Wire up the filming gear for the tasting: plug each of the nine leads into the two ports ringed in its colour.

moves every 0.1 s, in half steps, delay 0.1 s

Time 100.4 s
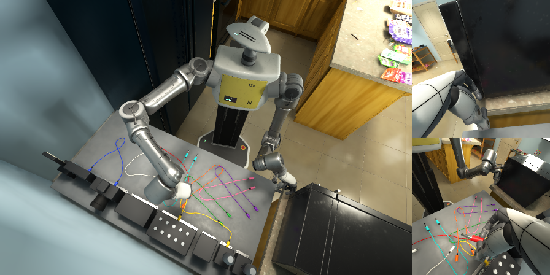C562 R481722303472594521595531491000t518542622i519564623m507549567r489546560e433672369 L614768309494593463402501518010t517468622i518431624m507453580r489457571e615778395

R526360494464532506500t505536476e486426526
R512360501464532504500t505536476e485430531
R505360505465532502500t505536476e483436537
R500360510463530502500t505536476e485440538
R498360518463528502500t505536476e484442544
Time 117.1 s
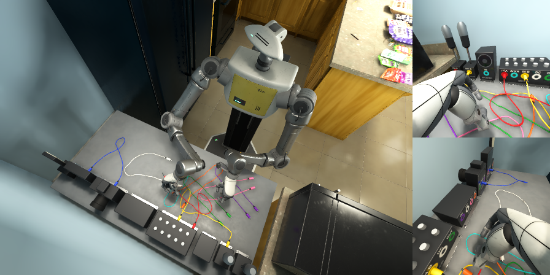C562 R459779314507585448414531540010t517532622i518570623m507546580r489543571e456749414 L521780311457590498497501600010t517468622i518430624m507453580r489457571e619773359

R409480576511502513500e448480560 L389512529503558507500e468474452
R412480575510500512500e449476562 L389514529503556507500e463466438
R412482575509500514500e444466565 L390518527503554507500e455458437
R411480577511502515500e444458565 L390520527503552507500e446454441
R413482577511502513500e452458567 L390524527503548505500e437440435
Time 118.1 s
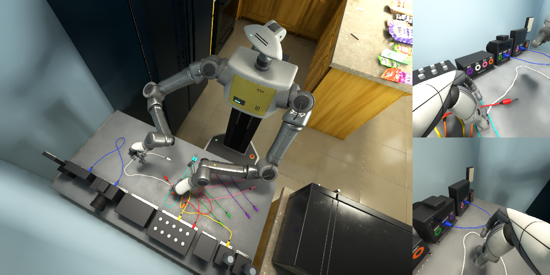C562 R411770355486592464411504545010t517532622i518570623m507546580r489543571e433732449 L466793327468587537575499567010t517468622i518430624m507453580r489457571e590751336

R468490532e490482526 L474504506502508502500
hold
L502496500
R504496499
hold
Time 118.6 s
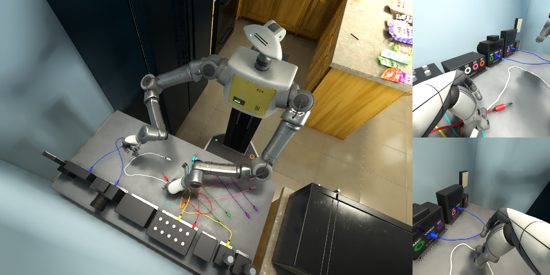C562 R403769363484593466411501545010t517532622i518570623m507546580r489543571e430728457 L459795329470587540580500561010t517468622i518430624m507453580r489457571e583748336

hold
hold
L502496500
hold
hold
hold
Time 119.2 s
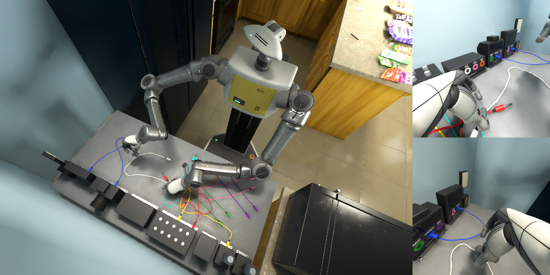C562 R403769363484593466411501545010t517532622i518570623m507546580r489543571e430728457 L458795329470587540579500561010t517468622i518430624m507453580r489457571e583748336

L487516520
L471534537498498500500
L470536541
L479530532500498502500e470500526
L487528520500498502500e479490510
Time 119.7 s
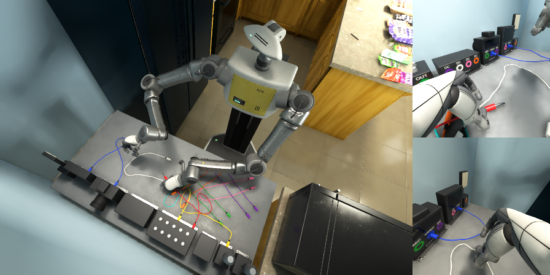C562 R403769363484593466411501545010t517532622i518570623m507546580r489543571e431728457 L452802337469587539579500562010t517468622i518430624m507453580r489457571e576750344

L496526509e484488500
L502522502e488490497
L502516500e490492498
L504508501e492494500
L503502503e494496501
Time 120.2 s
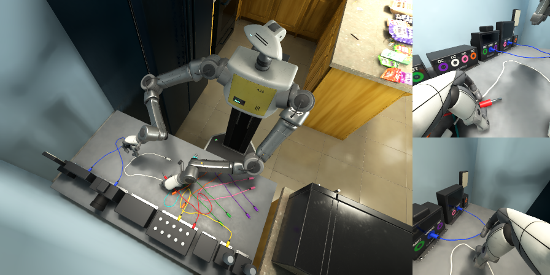C562 R403769363484593466411501545010t517532622i518570623m507546580r489543571e431728457 L451808337469587539579500562010t517468622i518431623m507453580r489457571e574748343

hold
hold
Lt500498500i500501500
L503502503502500500500t501495500i501504500
hold
Lt501495500i500504501
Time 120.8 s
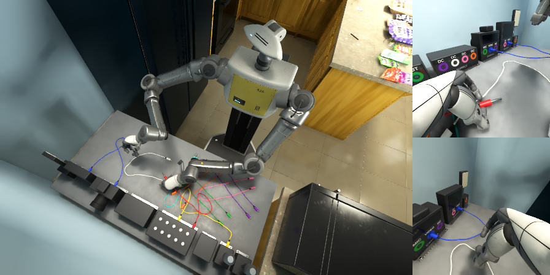C562 R403769363484593466411501545010t517532622i518570623m507546580r489543571e431728457 L451808337468586539578501562006t517465622i519432623m507453580r489457571e574748343

Lt501495500i500504500
Lt501495500i499500500
Lt501495500
Lt500493497i501508497
Lt503478489i505523488m500500497r500500497
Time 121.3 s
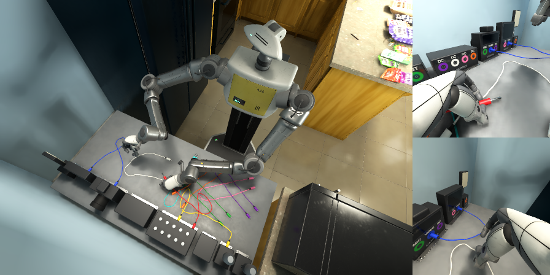C562 R403769363484593466411501545010t517532622i518570623m507546580r489543571e431728457 L451808338468586539578501562000t518459622i518433623m507453580r489457571e574748343

Lt505466479i508535476
Lt505463475i509536472m500500496r500500497
Lt506462475m500500497r500500497
L504498501t506463475m500500497r500500497
L504484501t506463475m500500497r500500497
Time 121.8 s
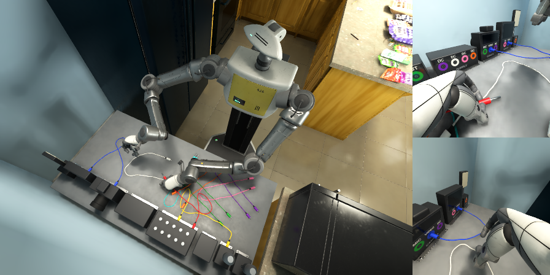C562 R403769363484593466411501545010t517532622i518570623m507546580r489543571e431728457 L451808338468586539578501562000t518457622i519435622m507453576r489457568e574748343

L504468501500498498500t505464475m500500497r500499497
L504452501t504467479i508534477m500500497r500499497
L504442501t504472483i507531481m500500497r500499497
L503436503t503477487i506527486m500500497r500499497
L502436500t502482490i504522489m500500497r500499497
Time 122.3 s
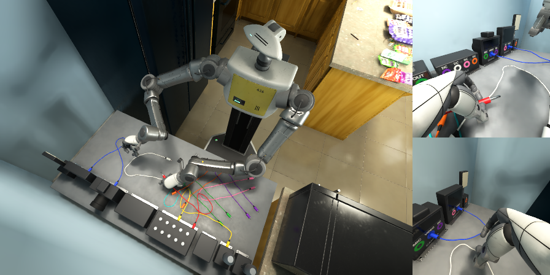C562 R403769363484593466411501545010t517532622i518570623m507546580r489543571e431728457 L451797337469587539578500563000t519456622i519434622m507453571r489456562e577745338

L502442500t502481490i504521490m500499497e497474475
L502450502t502482491i504518491r500499499
L504470501t502480489i503520489m500498499r499498499
Lt502480489
Lt503481490i497518490r500499500
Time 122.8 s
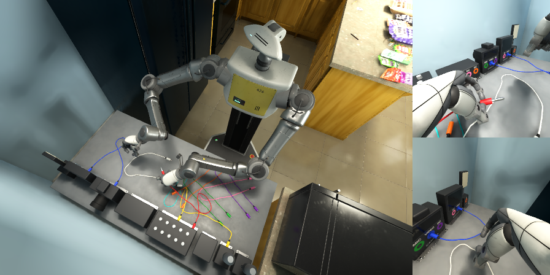C562 R403769363484593466411501545010t517532622i518570623m507546580r489543571e431728457 L451785337469587539578500563000t518458622i523436623m507452567r489453559e577742334

L502498502t503481491
Lt503481490i504518491
Lt503481490 B500500507
B500501521
B500503538
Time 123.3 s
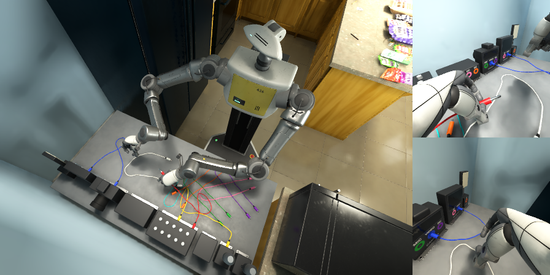C562 R404769360484593466410501543010t517532622i518570623m507546580r489543571e430728452 L453785336468587539577500564000t518458622i519436623m507451567r489453560e580741334

B499504552
B499504559
B499504560
B500504553
B500503539
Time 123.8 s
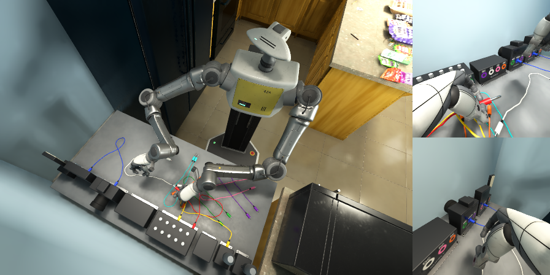C562 R424769329491593463403501526010t517532622i518570623m507546580r489543571e433728427 L477785314462586532564500577000t518458622i519436623m507451567r489453560e600742336

B500501522
hold
hold
hold
R506496501
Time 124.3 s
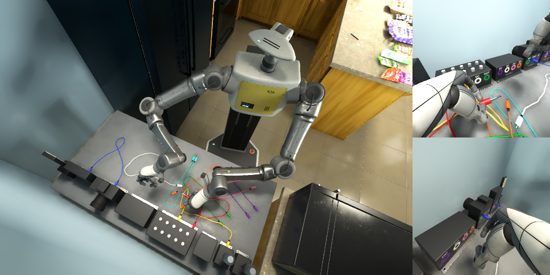C562 R433769318494593463402501519010t517532622i518570623m507546580r489543571e435728415 L487785306459587529558500581000t518458622i519436623m507451567r489453560e609741337

hold
hold
hold
hold
L536496484502486498500
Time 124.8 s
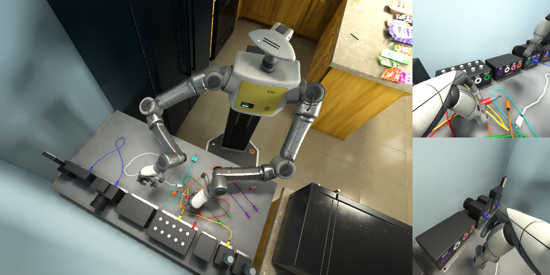C562 R434769317494593463402501519010t517532622i518570623m507546580r489543571e435728415 L487785306459587529558500581000t518458622i519436623m507451567r489453560e609742337

L572494463502470498500
L597492450504456499500t504479489i504519489
L604494447507446497500t505475486i505523486e556532517
L606496446509440498500t505471483i506526483
L607496444509436498500t506468480i507529480
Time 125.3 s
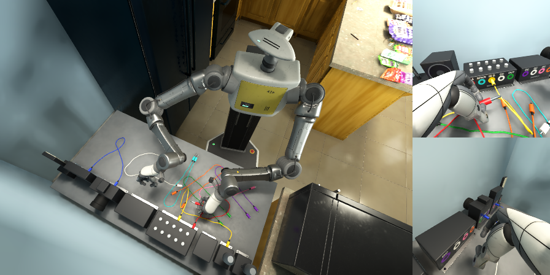C562 R434768317494593463402501519010t517532622i518570623m507546580r489543571e435728415 L508784294452586517525495597000t518458622i519436623m507451567r489453560e624750341

L604498445509434498500t506465477i508532476
L602500447508432500500t507462473i509535472e514520520
L600500448508432502500t507462473e509514514
L602500447508432502500t507462474e504508509
L604506445510432502500t507463474e512496494
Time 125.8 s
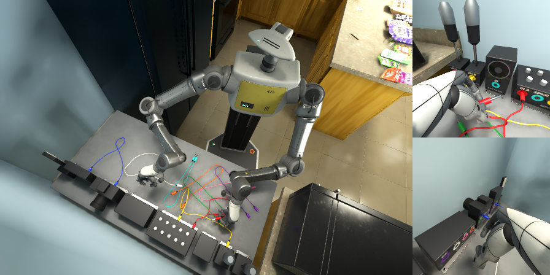C562 R434769318494593463402501519010t517532622i518570623m507546580r489543571e435728415 L535784277448585493464486592000t518457622i519435623m507451567r489453560e630756346

L602510445507432504500t507463474e508492490
L603520443505436503500t507463474e500498498
L599530444505440505500t507463474e494500501
L582536445503450505500t507463473
L560540444503460503500t506464474
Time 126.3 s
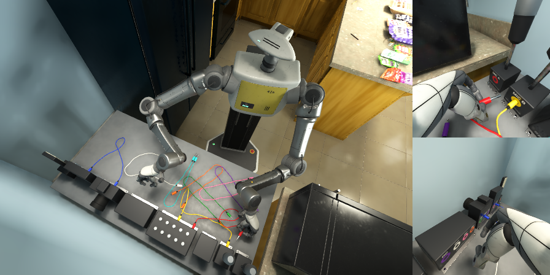C562 R434769318494593463402501519010t517532622i518570623m507546580r489543571e435728415 L562790260455584470420477555000t519456622i518434623m507451567r489453560e631756346

L528538449502476500500t506464474
L505532458500488500500t506464474
L497518477t506464474
Lt506464474
Lt506466476i509535474
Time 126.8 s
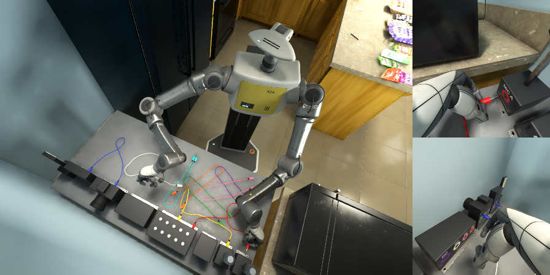C562 R434769317494593463402501519010t517532622i518570623m507546580r489543571e435728415 L567798249459584465413476542000t519456622i518434623m507451567r489453560e625753343

Lt505470480i507532479m500500499r500500499
Lt505474484i506528483m500499498r500499498
Lt504479488i505523488
L502498500t503483491i503519491
L502498500m500501501r500500501
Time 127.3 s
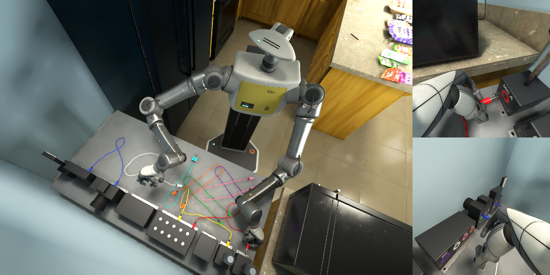C562 R434769318494593463402501519010t517532622i518570623m507546580r489543571e435728415 L567798249460584464413476542000t518457623i519435623m507450565r489453558e625753343

hold
hold
L498492498509504496500
L495488495516508493500
L495490495t504480489i504520489m500500501r500501501
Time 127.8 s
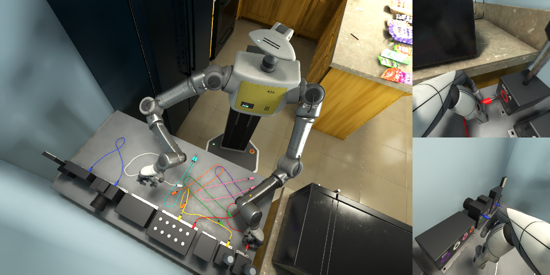C562 R434769318494593463402501519010t517532622i518570623m507546580r489543571e435728415 L566797248461587470413476543000t518457623i519435623m507451566r489453559e623750341

L499496496t504482490i504518491
L501496496500500498500
L501496496i501519490
L497498493i492518489
L498498491t505481490
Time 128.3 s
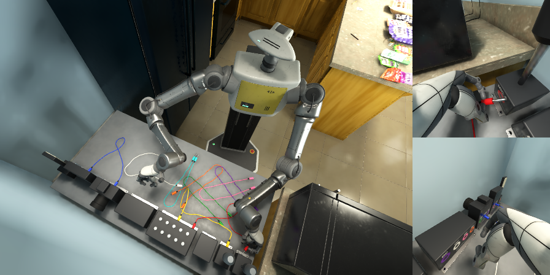C562 R434769318494593463402501519010t517532622i518570623m507546580r489543571e435728415 L565797247462588472413476543000t518458623i520435624m507451567r489453560e620748339

L499498494t505480490i502518490
L500496498t506478488i504519489
Lt506474485i505523486
Lt506479489i504519490
Lt506476488i504521488
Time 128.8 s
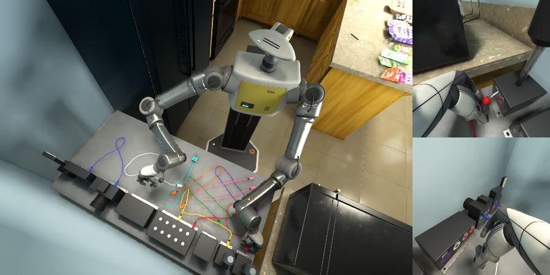C562 R434769318494593463402501519010t517532622i518570623m507546580r489543571e435728415 L565796246462588472413476543000t518459622i518435624m507451567r489453560e619747339

L505500507t507472484i506525484
L507500514t506476487i505522487r500499499
L510498519t506481490i503518490
L510496519t506480490
L510498512t506481491e510502500
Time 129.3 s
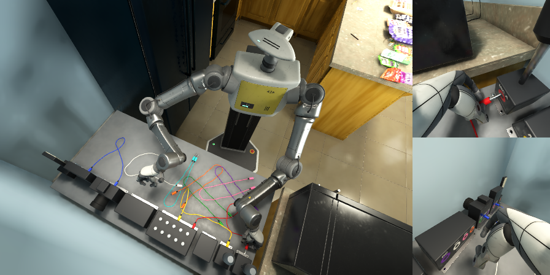C562 R434769318494593463402501519010t517532622i518570623m507546580r489543571e435728415 L566796249462588472413476543000t518458622i524436624m507451567r489453559e622750341

L505498505t506481491i499519489r500501501
Lt506481491i497519489
Lt506481490
L502498502t507480490i504517491
L502498502500500502500t507481490
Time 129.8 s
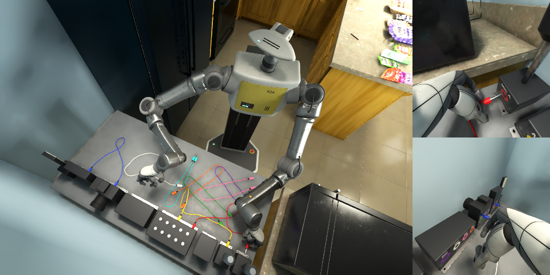C562 R434769317494593463402501519010t517532622i518570623m507546580r489543571e435728415 L566796249462588472413476543000t518458622i521436624m507451567r489454560e623750341

Lt507481490i501518490
Lt507481490i497519488
Lt507481490i496519488
Lt508481490i499519489
Lt508480490i502517491
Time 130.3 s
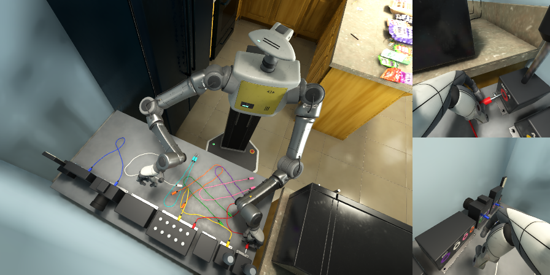C562 R434769318494593463402501519010t517532622i518570623m507546580r489543571e435728415 L566797249461588472413476543000t518458623i519436623m507451567r489454560e623750341

Lt508480490i503516492
Lt508480490
Lt508480490i502517491
Lt508480489
Lt508480489
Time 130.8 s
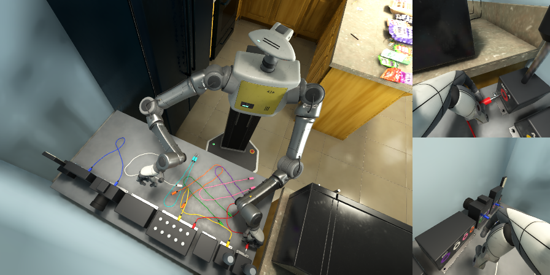C562 R434769318494593463402501519010t517532622i518570623m507546580r489543571e435728415 L566797249461588472413476543000t518458623i519436623m507451567r489454560e623750341

L503498503t508480490
Lt508480490
Lt508480490
Lt508480489
Lt508480489
Lt508480490
L502496498507502497500t508480490
L501496496514502493500t508480490
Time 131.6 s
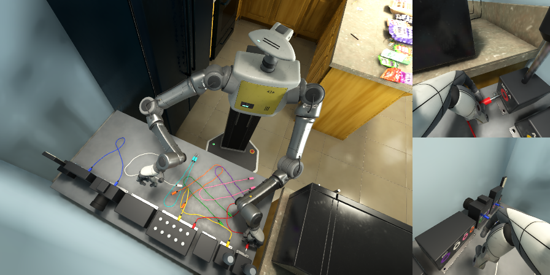C562 R434769318494593463402501519010t517532622i518570623m507546580r489543571e435728415 L567797249461588472413476543000t518458622i519436623m507451567r489454560e624750341

L499496496518504492500t509478488i504518490
L500496498518504492500t509480490i503516491
L502496498512502494500t509476487i504520488
Lt508480490i503516492
Lt509480490
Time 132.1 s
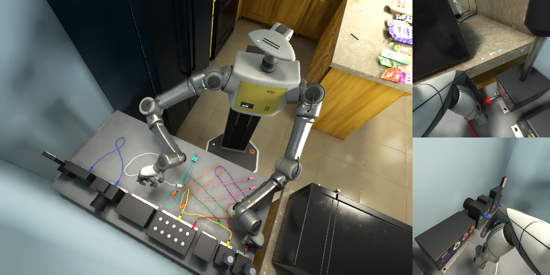C562 R434769317494593463402501519010t517532622i518570623m507546580r489543571e435728415 L566797248467593485413476542000t518458622i519436623m507451567r489454560e617744336

Lt509480490i503517491
Lt509480490
L502498500502498498500t509480490
L500498498507496497500t509481490i501518490
L500498498t509481490i500519489
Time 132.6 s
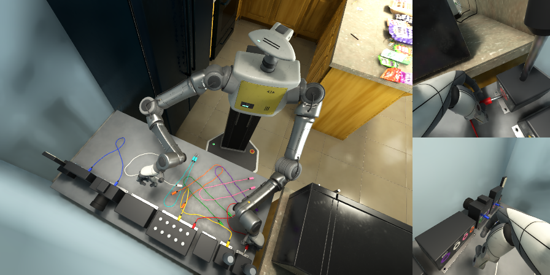C562 R434769318494593463402501519010t517532622i518570623m507546580r489543571e435728415 L566796248468594486412476541000t518458622i522436624m507451567r489454560e615742335

L500498498t509481490
L501496496500500500500t509480490i503517491
L501496496t509480489
L499498494t509480489i503516491
L496498491t509477487i504520489
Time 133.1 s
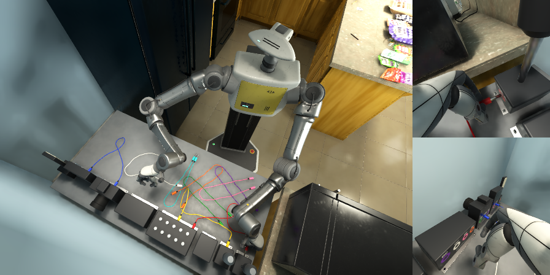C562 R434769318494593463402501519010t517532622i518570623m507546580r489543571e435728415 L566796247469594488412476540000t518458623i519436623m507451567r489454560e614740335

Lt510473484i506524485
L497498495t510469481i507527482
Lt511466478i508530479
Lt511463474i509533475
Lt511462473i509534474
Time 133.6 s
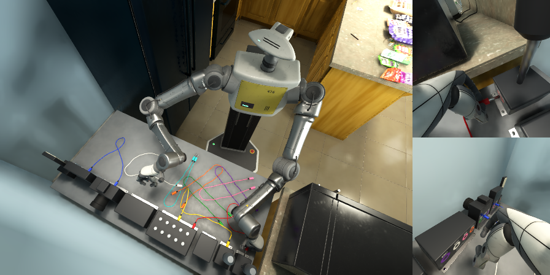C562 R434768318494593463402501519010t517532622i518570623m507546580r489543571e435728415 L566796246469594488411476540000t518457622i519435623m507451567r489454560e612739334

L500498502t511462473i510534473
L504498509t511463473
L507500514t511463473i510536473
L510498519t510468478i508533478r500499499
L511496517t509473482i507530482m500499498r500499498
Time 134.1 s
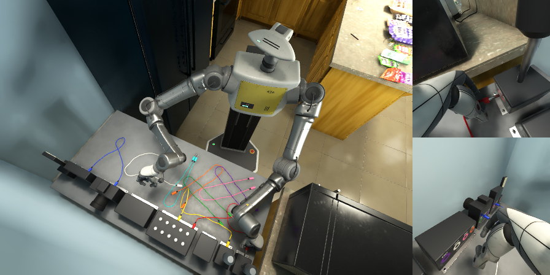C562 R434769317494593463402501519010t517532622i518570623m507546580r489543571e435728415 L566797247468594488412476540000t519455622i518433623m507451567r489454560e614741335

L506498510t509478486i505526486
Lt509482490i504521490
Lt509483490i503519491
Lt509483490m500501501r500500501
L500496500500498500500t509482490
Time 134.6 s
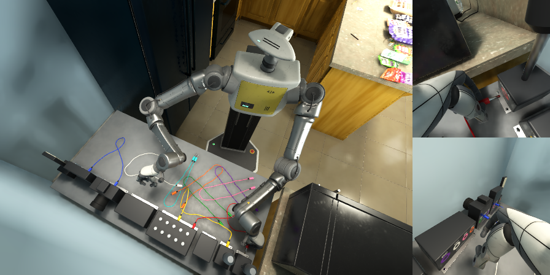C562 R434769317494593463402501519010t517532622i518570623m507546580r489543571e435728415 L567797249468594488412476540000t518457622i518434623m507450565r489453558e616743336

L497496495498494500500t509482490m500501502
L493498492498492502500t509482490
L493498492t509482490
L497496495t509482490
L501498496t509482490
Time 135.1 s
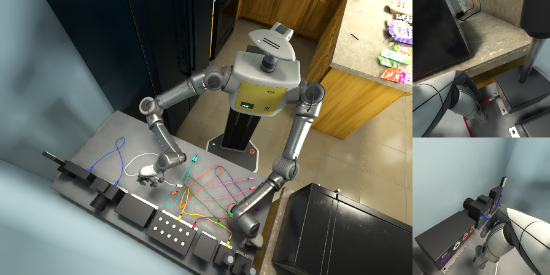C562 R434769318494593463402501519010t517532622i518570623m507546580r489543571e435728415 L565796247469594486410475537000t518457622i519435623m507451567r489453559e612740335

L501498496t509482490r500501501
L498496491t510480490i504519491
L496496489t510476486i505523487
Lt510472484i506527484
Lt510469480i507530480
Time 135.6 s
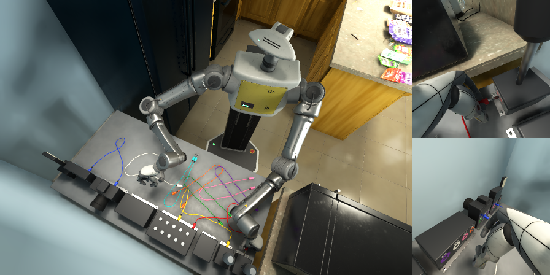C562 R434768318493593463402501519010t517532622i518570623m507546580r489543571e435728415 L565796245468594486410475536000t518457622i519435623m507451567r489454560e610738334

Lt510466477i508533477
Lt511462473i510535473
L502498500t511463473
L505498507t511463474
L507500514t511464474
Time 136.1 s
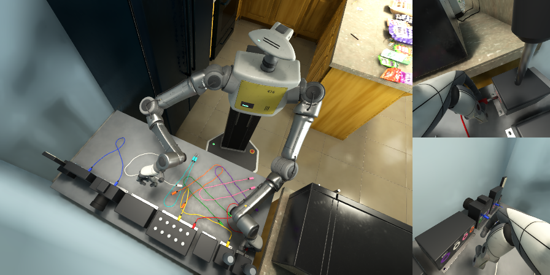C562 R434769318494593463402501519010t517532622i518570623m507546580r489543571e435728415 L564796245468594486410475537000t519456622i518434623m507451567r489454560e610738334

L510498519t510467477i509534477r500499499
L511496517t510472481i508531481m500499498r500499498
L508496512t510476485i506527485
Lt509481489i504522490m500499498r500499498
Lt509484491i503519492r499500500
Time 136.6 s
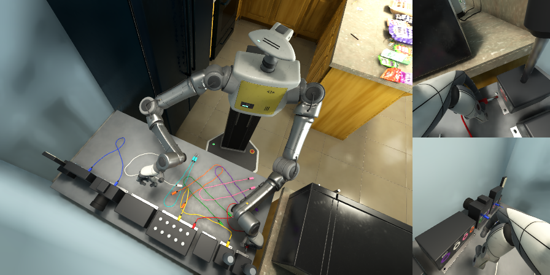C562 R434768318494593463402501519010t517532622i518570623m507546580r489543571e435728415 L566796248468594485410475537000t519456622i518434623m507451566r489453559e614742336

Lt509483490m500500501r500500501
L502498500t510482490m500501502
L499500496493500503500t510482490
L496500491486500507500t510482490e508504500
L498500491488500506500t510482490
